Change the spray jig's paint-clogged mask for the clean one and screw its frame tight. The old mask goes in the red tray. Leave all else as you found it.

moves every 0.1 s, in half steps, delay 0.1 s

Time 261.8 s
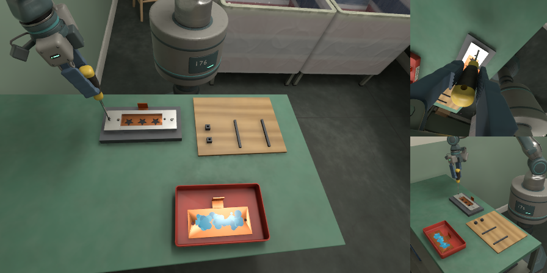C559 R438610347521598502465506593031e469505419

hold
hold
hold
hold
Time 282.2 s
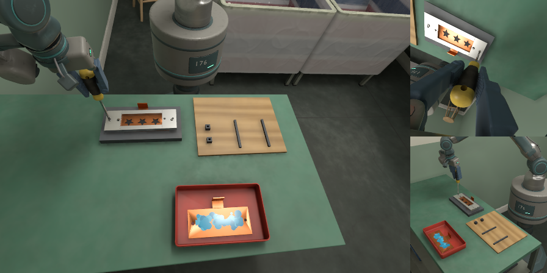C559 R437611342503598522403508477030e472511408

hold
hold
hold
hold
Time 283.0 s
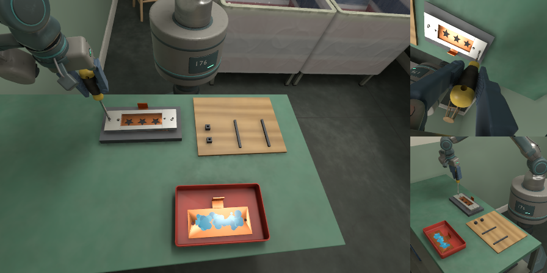C559 R437611342503598522403508477030e472512408

hold
R501500502500494500500
R501498502500488500500
R501492502500488500500
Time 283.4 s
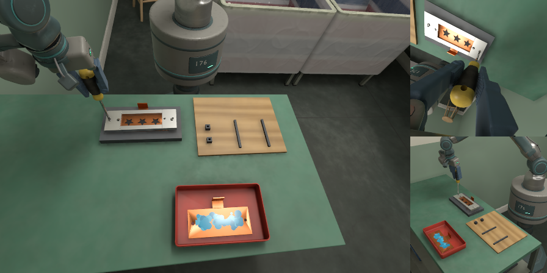C559 R437611342503597522404509474030e472512408

R502486501500486500500
R507486498500456500500
R512492496500422500500
R515498496500398500500
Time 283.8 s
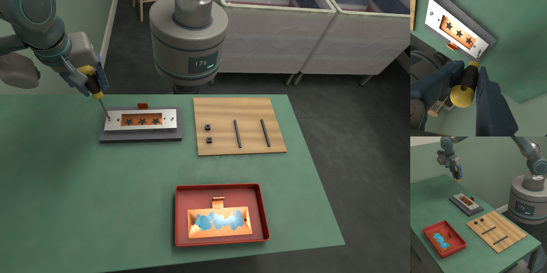C559 R438609341497598522413508451030e473511409

R514498498500388500500
R511496501499384499500
R514496504499384498500
R513496507499384498500
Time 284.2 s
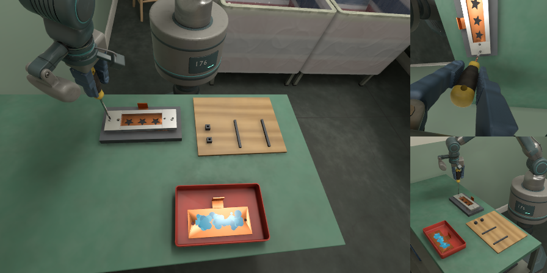C559 R441609341481597512479508402030e480505413

R513496509500384498500
R511496512500384498500
R510496512500386500500
R506496513500392500500
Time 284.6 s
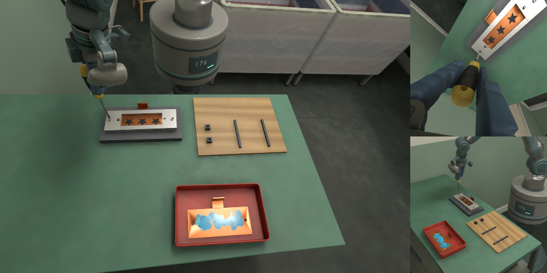C559 R443609342479597493562508422030e484498422

R503498514501400499500
R502498513501404497500
R499496513499404498500
R499494513500404500500
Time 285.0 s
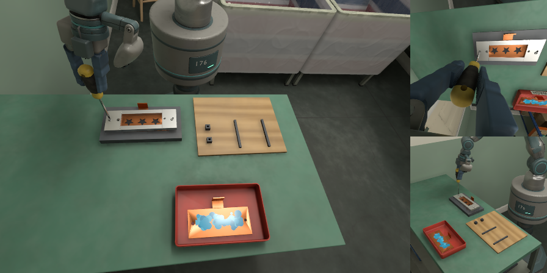C559 R444609344489598481599508485030e483495430

R497496512500404500500
R494498511500404500500
R492498512500398500500
R491496509500392500500
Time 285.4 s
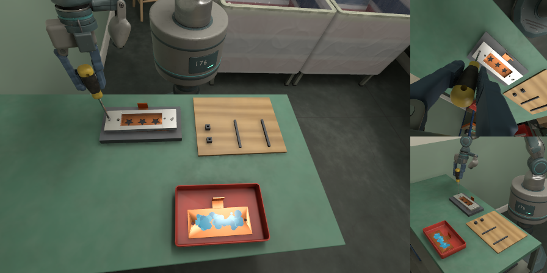C559 R443609347505598478584508554030e479495431

R489496507500388500500
R488498504499386498500
R488498504499384498500
R488498501498384500500
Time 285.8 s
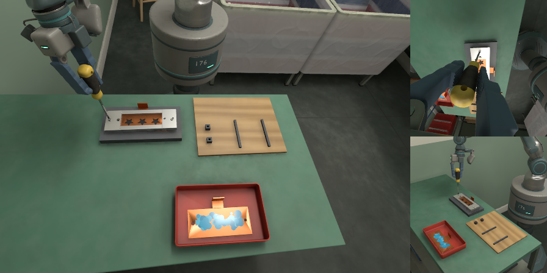C559 R440609347520597489515508599030e472499426

R492498502498414500500
R497500504500460500500
R501502504
R501504503
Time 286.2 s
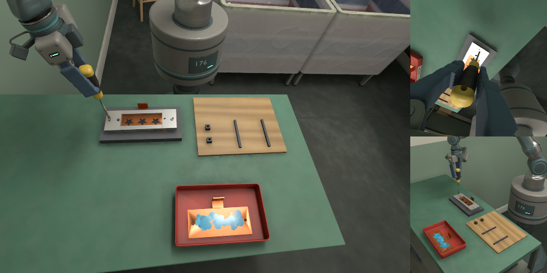C559 R438610347523597500465508593030e468504420

R501506503
hold
hold
hold
